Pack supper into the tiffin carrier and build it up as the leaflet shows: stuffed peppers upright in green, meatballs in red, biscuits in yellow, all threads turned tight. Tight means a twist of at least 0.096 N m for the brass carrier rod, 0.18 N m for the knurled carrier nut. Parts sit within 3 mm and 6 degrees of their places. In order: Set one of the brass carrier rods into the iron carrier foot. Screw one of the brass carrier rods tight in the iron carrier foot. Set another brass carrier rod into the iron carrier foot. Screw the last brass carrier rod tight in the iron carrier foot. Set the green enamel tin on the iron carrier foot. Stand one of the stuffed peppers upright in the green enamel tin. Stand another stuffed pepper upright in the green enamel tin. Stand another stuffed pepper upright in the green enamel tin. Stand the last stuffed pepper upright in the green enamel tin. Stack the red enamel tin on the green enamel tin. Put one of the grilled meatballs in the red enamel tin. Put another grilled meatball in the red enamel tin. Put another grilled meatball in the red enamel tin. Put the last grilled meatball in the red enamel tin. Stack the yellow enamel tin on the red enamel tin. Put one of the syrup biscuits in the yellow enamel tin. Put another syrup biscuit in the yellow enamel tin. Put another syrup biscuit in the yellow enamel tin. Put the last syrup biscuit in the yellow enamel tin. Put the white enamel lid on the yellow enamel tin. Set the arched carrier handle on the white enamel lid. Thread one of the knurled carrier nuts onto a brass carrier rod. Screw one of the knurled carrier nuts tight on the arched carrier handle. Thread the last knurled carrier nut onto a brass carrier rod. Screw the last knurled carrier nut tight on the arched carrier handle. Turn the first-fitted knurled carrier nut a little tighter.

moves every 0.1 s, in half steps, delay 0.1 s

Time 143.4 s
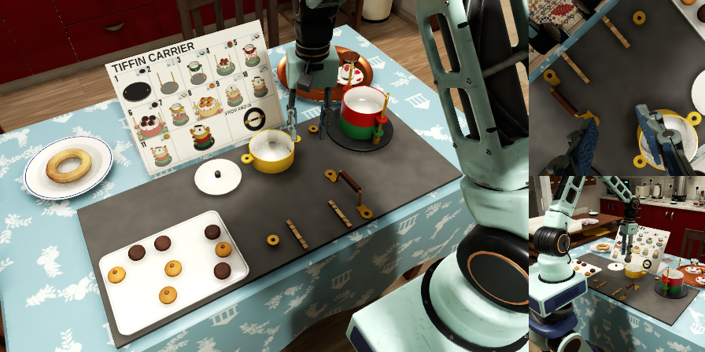C549 R520653410501599490400501495049e541530351

R424518401492496501500
R424520399494496501500
R423522397494496501500
R422520399494496501500
R424522401494496499500
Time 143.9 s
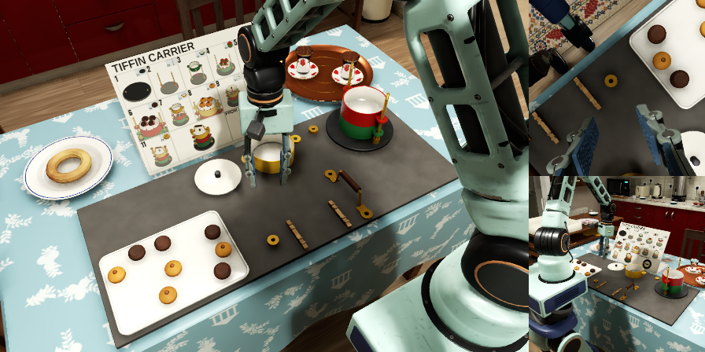C549 R498659383502599484400500492049e534529341

R426524402492498501500
R432538411494498501500
R442558425496498501500
R457578446496498501500
R473588469
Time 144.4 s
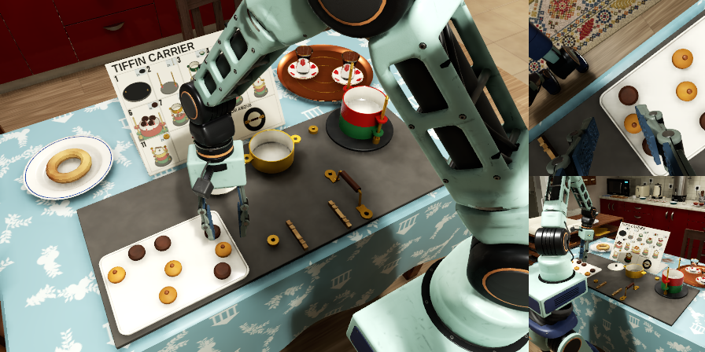C549 R479669358503598479401501489049e522535336

R488578488e459546515
R497558495e473534514
R500528500e488518510
Re497504504
R500500502
